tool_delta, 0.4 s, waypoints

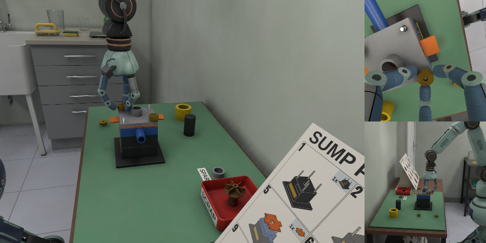R -150 289 671, 0 100 1, -80 0 60, 28, tips 0 -22 146, 20 11 146, -19 11 147. Base. Camera 435, 3 45 90, 100 -6 0

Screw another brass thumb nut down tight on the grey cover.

R500500503500500439493t500504500i497499500m503498500
